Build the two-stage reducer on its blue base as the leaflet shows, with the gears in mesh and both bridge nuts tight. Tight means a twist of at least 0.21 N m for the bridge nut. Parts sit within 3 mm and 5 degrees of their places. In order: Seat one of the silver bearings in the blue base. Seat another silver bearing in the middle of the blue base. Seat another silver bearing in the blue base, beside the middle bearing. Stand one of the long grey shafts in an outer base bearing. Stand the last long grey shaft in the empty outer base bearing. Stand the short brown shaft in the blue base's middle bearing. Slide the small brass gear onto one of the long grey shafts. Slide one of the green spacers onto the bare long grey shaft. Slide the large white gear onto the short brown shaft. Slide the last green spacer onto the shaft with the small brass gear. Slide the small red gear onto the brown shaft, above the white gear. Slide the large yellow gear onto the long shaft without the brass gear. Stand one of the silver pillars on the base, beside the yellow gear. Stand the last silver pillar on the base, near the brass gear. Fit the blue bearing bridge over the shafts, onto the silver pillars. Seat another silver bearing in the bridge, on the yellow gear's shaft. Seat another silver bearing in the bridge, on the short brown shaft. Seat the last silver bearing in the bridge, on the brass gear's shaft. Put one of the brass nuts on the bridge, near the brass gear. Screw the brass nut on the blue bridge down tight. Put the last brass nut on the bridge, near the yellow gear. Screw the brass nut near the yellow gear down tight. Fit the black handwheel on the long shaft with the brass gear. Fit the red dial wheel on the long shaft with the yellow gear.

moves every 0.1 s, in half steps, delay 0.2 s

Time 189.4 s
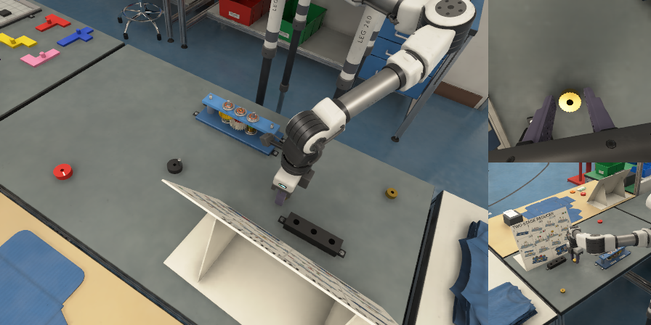C552 R540664351499600500550500587040e609573400

hold
R500500500500500500500
hold
hold
hold
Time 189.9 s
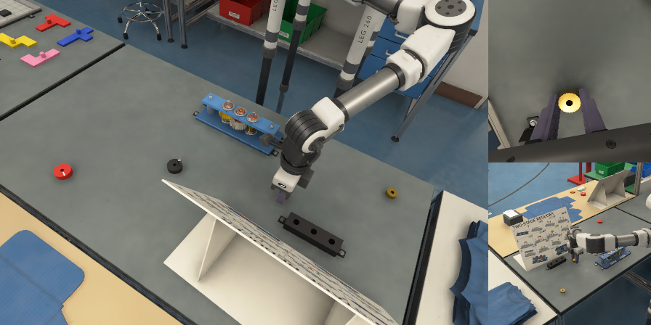C552 R540664351500600499550501586027e609573400

R499476504500498500500
R499452513500492500500
R496434536500478500500
R491426561500464500500
R487428579502456500500
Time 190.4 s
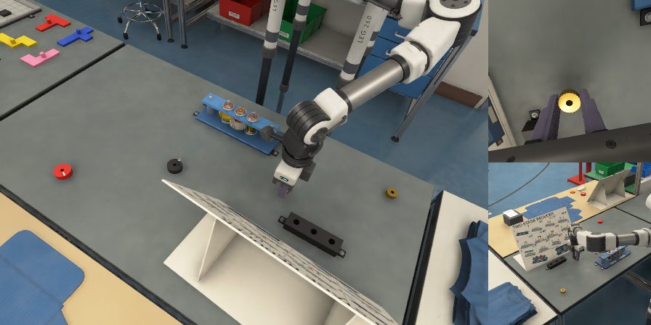C552 R540658353500600499546501589027e610570401

R487434585502450500500
R487440589502446502500
R486448593502446502500
R486466600502452500500e512466524
R484484600502458500500
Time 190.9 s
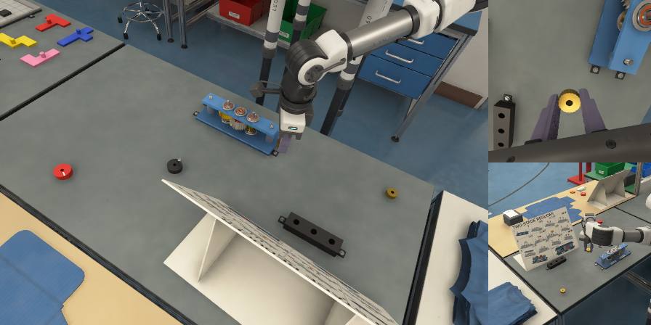C552 R537640375500600499503501600027e616555409

R487498579502472500500
R493506551502486502500e507508503
R496508526502494502500e510522498
hold
hold
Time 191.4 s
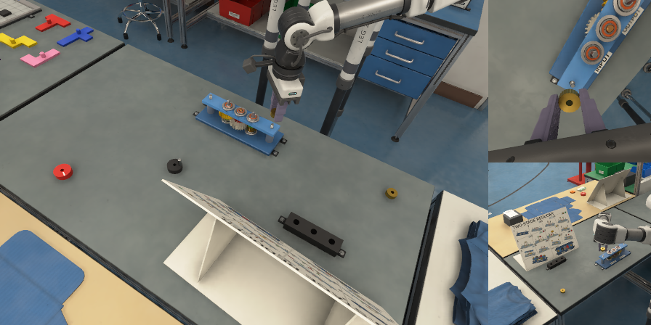C552 R534637396500600500476500597027e618550413

hold
R500514500
R500528502
R498532502
R498528500
